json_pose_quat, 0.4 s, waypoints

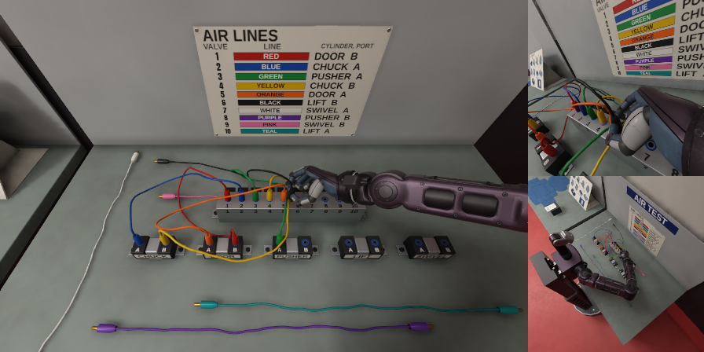R 448 -55 91, -22 79 -57, 96 26 -1, 4, tips 14 27 90, 15 48 91, 6 38 52, -9 37 47, -18 35 42. Base. Head 0 50. Camera 128 -2 535, 64 0 -77, 0 -100 0
{"arm": {"position": [0.448, -0.055, 0.091], "rotation": [0.370, -0.539, -0.704, -0.277], "gripper": 0.004, "thumb": [0.014, 0.027, 0.090], "index": [0.015, 0.048, 0.091], "middle": [0.006, 0.038, 0.052], "ring": [-0.009, 0.037, 0.047], "little": [-0.018, 0.035, 0.042]}, "base": [0.000, 0.000, 0.000], "head": [0.000, 0.872]}

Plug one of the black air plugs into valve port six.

{"arm": {"position": [0.451, -0.072, 0.095], "rotation": [0.391, -0.480, -0.746, -0.244], "gripper": 0.000, "thumb": [0.015, 0.034, 0.087], "index": [0.017, 0.040, 0.086], "ring": [-0.009, 0.037, 0.046], "little": [-0.018, 0.034, 0.043]}, "head": [0.002, 0.873]}
